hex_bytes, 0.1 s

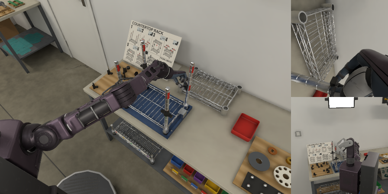R 166 742 689, 55 69 -48, 64 2 77, 4, tips 13 27 104, 13 50 106, 6 37 54, -8 35 49, -19 34 44. Base. Camera 934, -5 76 64, 100 6 0

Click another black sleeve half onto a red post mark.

81D7F77C5800800800FFF7FB7DB8097FA82680C800800800800800800800800800801802803
